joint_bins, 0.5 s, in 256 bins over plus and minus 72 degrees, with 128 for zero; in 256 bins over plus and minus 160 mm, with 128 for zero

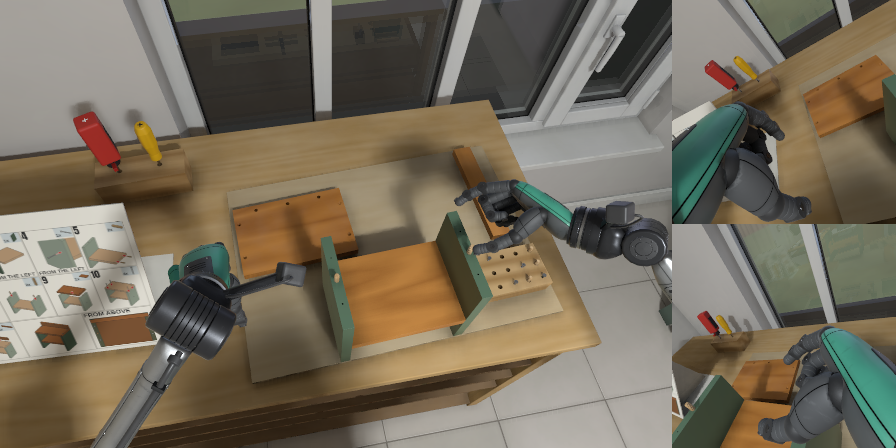R joints 61 59 -42 90 108 -46 31, 602 -198 275, 4 87 -49, 100 0 7, 46, tips 15 6 125, 15 89 125, 6 44 73, -10 40 66, -21 39 59. L joints 81 40 -51 99 52 -97 53, 572 172 268, 0 -7 -100, -99 -16 1, 48, tips 15 -3 124, 15 -89 125, 6 -43 74, -10 -40 65, -21 -39 59. Torso joints 279. Base. Camera 304 85 880, 49 -11 -87, -21 -98 1

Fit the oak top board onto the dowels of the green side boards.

157 111 112 119 97 100 129 121 127 127 129 128 127 128 128 128 127 128 128 128 128 128 128 138 111 123 111 121 122 138 118 128 127 128 128 128 128 128 128 128 128 128 129 128 128 128 128 128 128 128
